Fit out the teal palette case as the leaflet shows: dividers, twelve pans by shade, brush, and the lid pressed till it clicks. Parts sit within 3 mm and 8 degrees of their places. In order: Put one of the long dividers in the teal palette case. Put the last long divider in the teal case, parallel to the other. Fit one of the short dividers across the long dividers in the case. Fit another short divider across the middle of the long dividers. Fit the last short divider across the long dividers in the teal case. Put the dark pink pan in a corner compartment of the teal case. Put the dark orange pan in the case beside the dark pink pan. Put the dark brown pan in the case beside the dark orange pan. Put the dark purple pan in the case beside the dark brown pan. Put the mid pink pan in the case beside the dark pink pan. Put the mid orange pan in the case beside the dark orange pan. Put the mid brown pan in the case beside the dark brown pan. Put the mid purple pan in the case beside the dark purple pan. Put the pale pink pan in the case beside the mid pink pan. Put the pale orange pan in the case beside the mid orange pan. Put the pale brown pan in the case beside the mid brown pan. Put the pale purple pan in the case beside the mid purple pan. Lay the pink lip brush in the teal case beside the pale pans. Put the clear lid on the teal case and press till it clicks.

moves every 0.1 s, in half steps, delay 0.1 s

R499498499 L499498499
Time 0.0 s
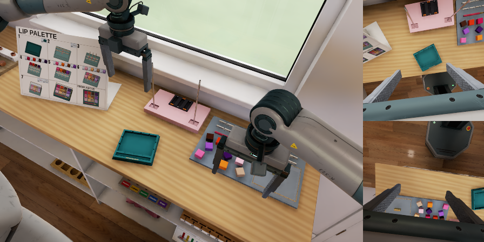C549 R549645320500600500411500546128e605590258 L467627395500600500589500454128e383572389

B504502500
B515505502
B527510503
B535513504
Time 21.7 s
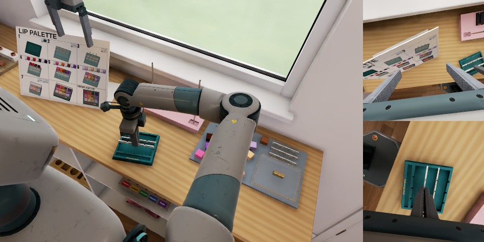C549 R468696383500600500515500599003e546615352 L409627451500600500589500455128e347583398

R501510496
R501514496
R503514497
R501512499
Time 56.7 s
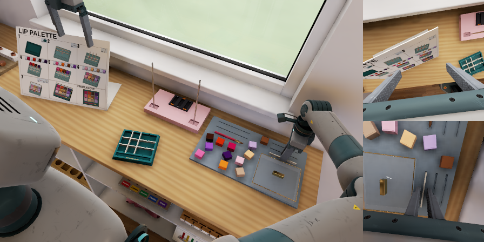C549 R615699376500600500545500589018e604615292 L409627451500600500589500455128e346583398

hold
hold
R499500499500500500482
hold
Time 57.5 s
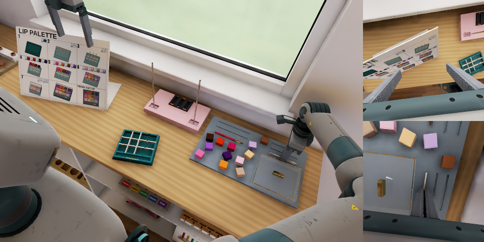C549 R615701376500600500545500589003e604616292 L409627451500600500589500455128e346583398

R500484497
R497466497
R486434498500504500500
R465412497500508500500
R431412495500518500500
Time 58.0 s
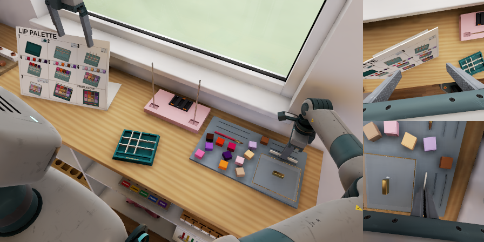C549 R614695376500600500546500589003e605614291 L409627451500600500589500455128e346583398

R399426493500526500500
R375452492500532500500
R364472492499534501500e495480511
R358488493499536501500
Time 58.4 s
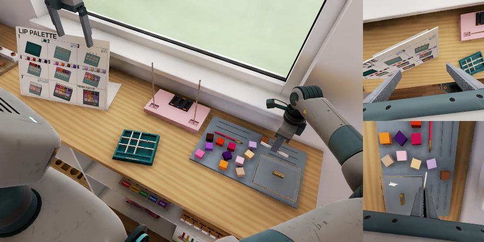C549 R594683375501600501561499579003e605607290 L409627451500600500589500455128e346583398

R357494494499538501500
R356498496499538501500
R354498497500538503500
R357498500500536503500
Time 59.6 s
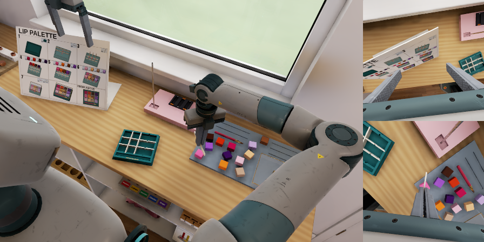C549 R523682378501600500597499526003e586603323 L409627451500600500589500455128e346583398

R358498520500536500500
R359498521501538501500
R361500522501538501500
R365506521501536501500
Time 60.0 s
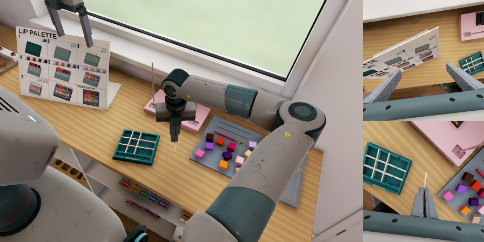C549 R502683382501600500600499508003e575603334 L409627451500600500589500455128e346583398

R375518519501534501500
R394538516501528501500
R420556512501522501500
R451560508
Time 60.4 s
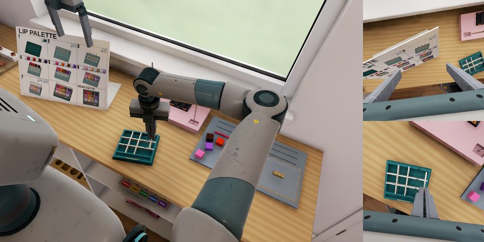C549 R482687385501600500599499489003e558606346 L409627451500600500589500455128e346583398

R475554501
R492534500501502501500
hold
hold
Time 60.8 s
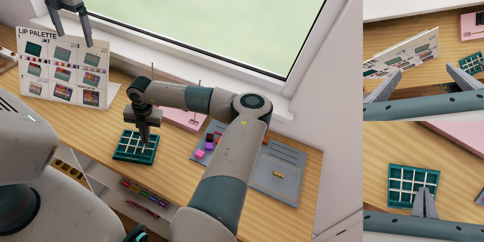C549 R477695386500600500599500485003e553613349 L409627451500600500589500455128e347583398

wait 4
R503498497
hold
hold
hold
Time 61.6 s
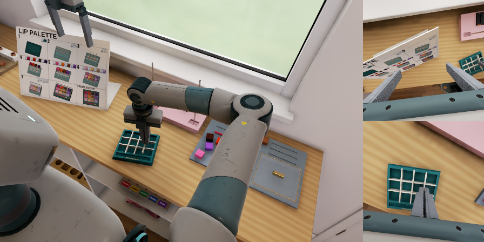C549 R478695386500600500599500485003e553613349 L409627451500600500589500455128e346583398

R501504496
R501510496
R500514494
R500514497
R500514497
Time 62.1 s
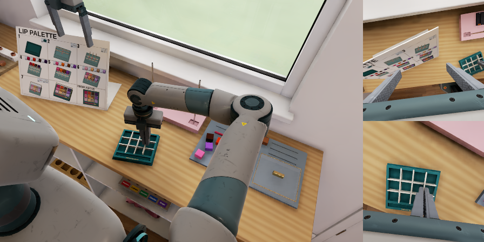C549 R478697386500600500599500485003e553614349 L409627451500600500589500455128e347583398

R500514497
R501512496
R500510497
R501506499
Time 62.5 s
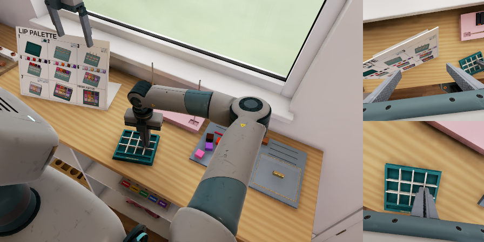C549 R478700386500600500599500485003e553616349 L409627451500600500589500455128e347583398

hold
hold
hold
R500500497
R500502497
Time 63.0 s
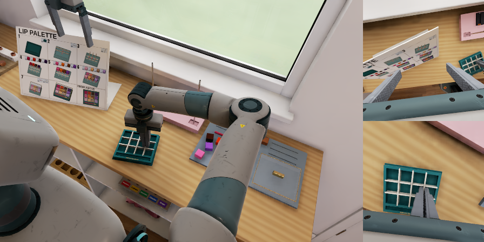C549 R478700386500600500599500485003e553616349 L409627451500600500589500455128e347583398

hold
R501500499500500500515
hold
hold
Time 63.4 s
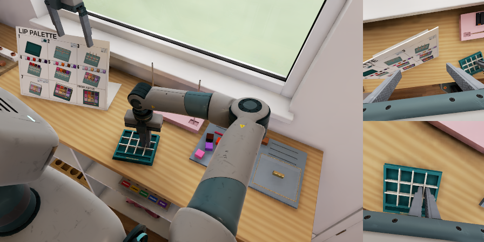C549 R478701386500600500599500485018e553616349 L409627451500600500589500455128e347583398

hold
R501496496
R501484496
R503468497
R513442495
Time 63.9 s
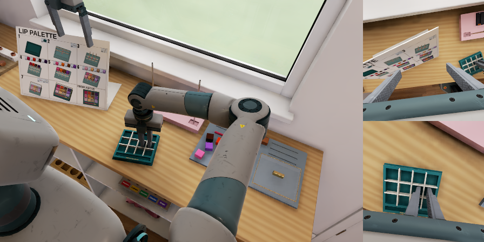C549 R478700386500600500599500485018e553616349 L409627451500600500589500455128e347583398

R528422491500502500505
R559418481500506500500
R590428475500508500505
R612448469500510500500e590464439
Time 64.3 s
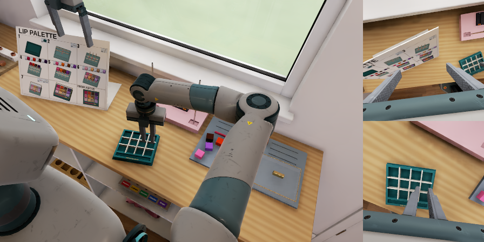C549 R482690385500600500599500484023e557609347 L409627451500600500589500455128e347583398

R625466467500510500504e598476428
R629482465500510500500e595484422
R633490467499512499504
R634494469499512499500
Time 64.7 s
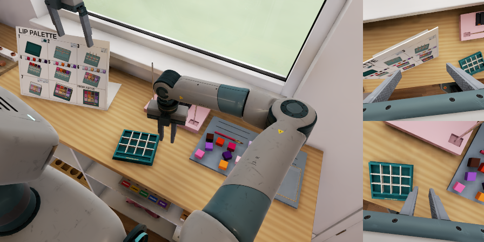C549 R504683379500600501597500477035e577604332 L409627451500600500589500455128e346583398

R634496478499512499500
R633500493500512500500
R632504509500512500500
R631506525500510500500
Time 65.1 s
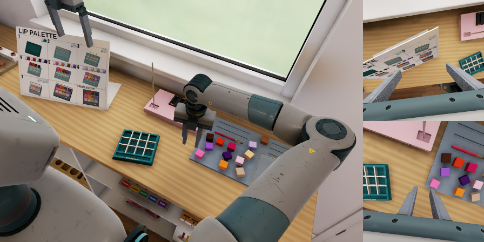C549 R526683377500600500596500471035e590604318 L409627451500600500589500455128e346583398

R630506532500510500500
R630506532500510500500e526502461
R627506529501512499500e519502471
R617516525501510499500
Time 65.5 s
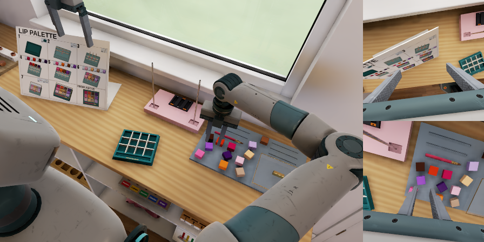C549 R548684382499600500594501465035e595605311 L409627451500600500589500455128e346584398

R601528521501510499500
R570540514
R540538507
R516526501
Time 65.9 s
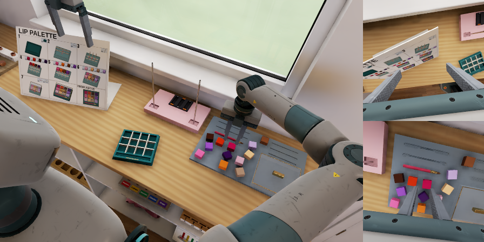C549 R562688386499600500592501460035e596608308 L409627451500600500589500455128e346583398

hold
hold
hold
hold
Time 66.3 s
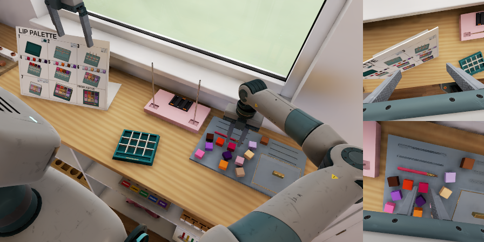C549 R564691386500600500592500460035e597610308 L409627451500600500589500455128e346583398

R501506499500498500500
R501516499500496500500
R501528499
R500532497500496500500
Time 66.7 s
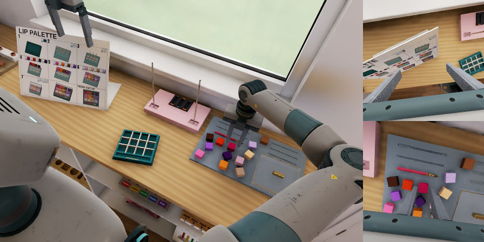C549 R564692386500600500592500461035e597610308 L409627451500600500589500455128e346583398

R500530497
R500522497
hold
hold
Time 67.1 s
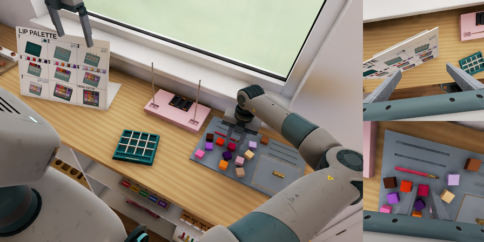C549 R564698386500600500593500463035e596613309 L409627451500600500589500455128e346583398

hold
R500500497501500499465
hold
hold
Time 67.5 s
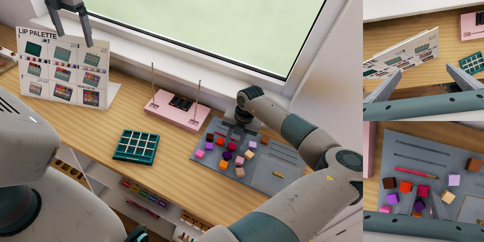C549 R564698386500600500593500463029e596613309 L409627451500600500589500455128e346583398

hold
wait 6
R499486499
R497468497
R486438495
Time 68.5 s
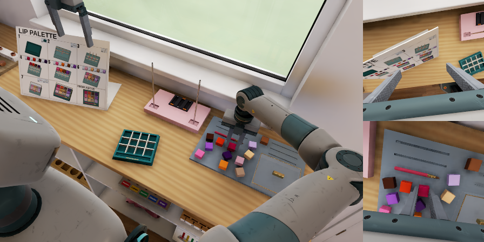C549 R564697386500600500593500463028e596613309 L409627451500600500589500455128e346583398

R470416491500498500500
R439414483499496501500
R409426477499494501500
R385448471499492501500e478466532
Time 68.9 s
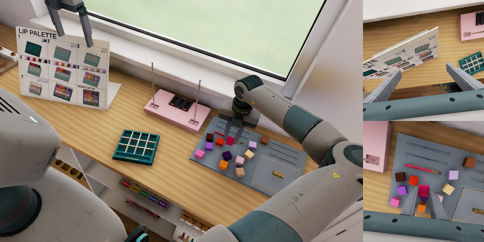C549 R556684384500600500593500464028e596606309 L409627451500600500589500455128e346583398

R372466470500492500500
R366480467499492501500
R365488471499492501500
R365492480499492501500
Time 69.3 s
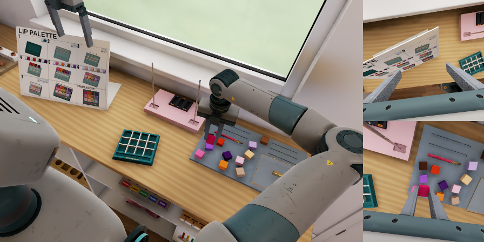C549 R534679380500600500595500469028e591602317 L409627451500600500589500455128e346583398

R363496491499492501500
R364500509500492500500
R368504526500492500500
R373506545501492501500e405502589
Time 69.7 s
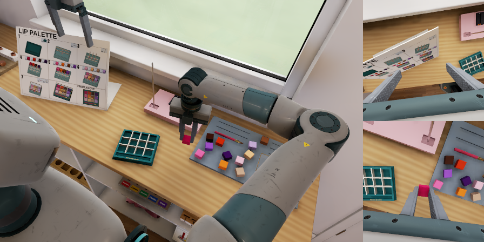C549 R514679380501600500596499472028e583602326 L409627451500600500589500455128e346583398

R376506556501492501500
R376506556501492501500
R373504550501492501500
R370502542501492501500
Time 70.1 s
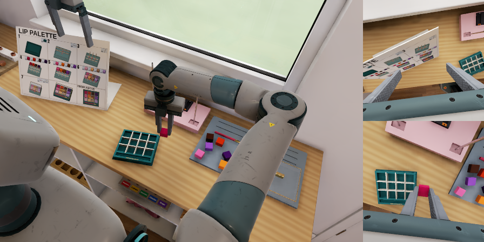C549 R491681390501600499597499478028e561603344 L409627451500600500589500455128e346583398

R368502535501492501500
R371506529501492501500
R378516525501492501500
R396534520503494500500
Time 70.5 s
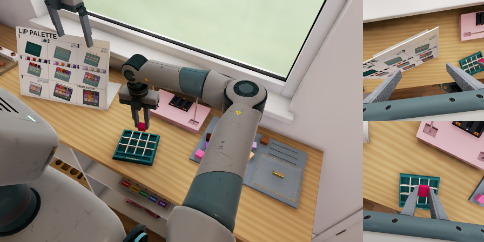C549 R471682395500600499598499482028e547604352 L409627451500600500589500455128e347583398

R417550515503494500500
R448554509
R472548504501498501500
R490530499
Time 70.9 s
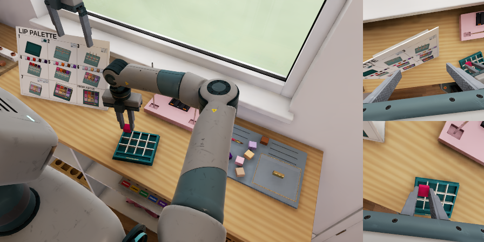C549 R458691398501600499599499485028e531610357 L409627451500600500589500455128e347583398

hold
hold
hold
hold
R501506499
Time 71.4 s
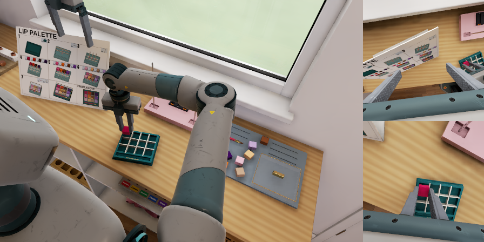C549 R457692398500600500599500485028e531611357 L409627451500600500589500455128e347583398

R501514499
R500520497
R500520497
R500516497
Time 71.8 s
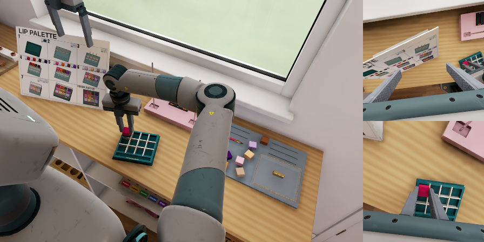C549 R457695398500600500599500485028e531613357 L409627451500600500589500455128e347583398

R500512497
R500508497
hold
R501500499
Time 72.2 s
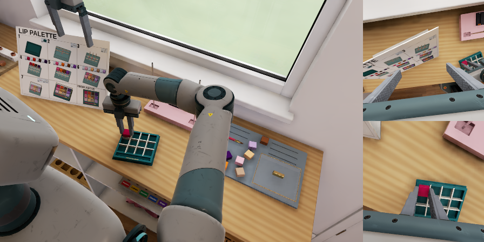C549 R457697398500600500599500485028e530614357 L409627451500600500589500455128e347583398

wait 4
R501496496
hold
hold
hold
R501504499
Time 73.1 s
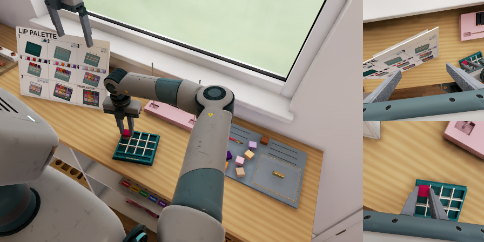C549 R457697398500600500599500485028e531614357 L409627451500600500589500455128e347583398

R501510499
R500510497
R500506497500500500510
R500500497500500500507
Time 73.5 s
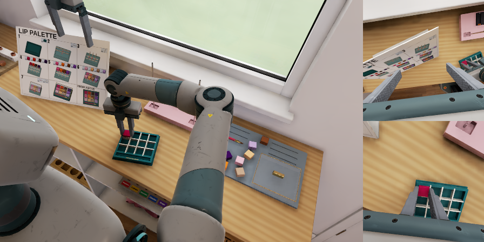C549 R457699398500600500599500485028e531615357 L409627451500600500589500455128e347583398

hold
hold
R501496499
R501484499
R503468497
